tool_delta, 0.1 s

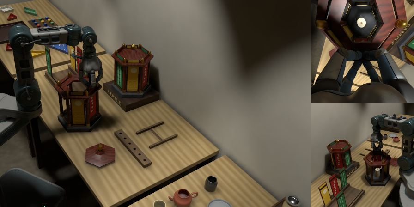R -239 1000 1459, 3 100 1, 94 -3 35, 5, tips 0 -13 156, 13 0 156, 0 11 157, -12 0 156. Base. Camera 1269, 5 60 80, 100 -8 0

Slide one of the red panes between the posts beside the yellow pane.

R500499516500500500495t501519489i466500475m502465474r531500477 B500500500
